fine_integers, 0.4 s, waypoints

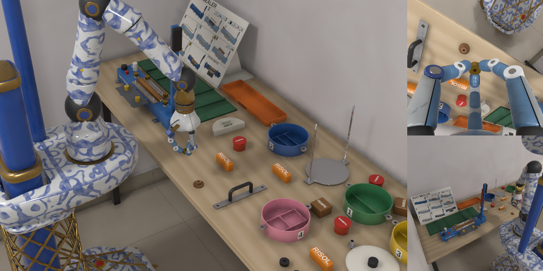R 312 -187 147, 0 -1 -100, 0 100 -1, 14, tips 0 -16 146, 13 7 146, -13 7 146. Base. Camera -398 -1483 1245, 42 70 -58, 86 -51 0
31154,-18658,14657,72,-31385,107,1424,0,-1562,14586,1322,742,14611,-1295,672,14600,0,0,0

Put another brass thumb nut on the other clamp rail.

32562,-8927,14629,1483,-31331,77,0,0,-812,14278,408,68,14111,-453,107,14169,0,44,-2
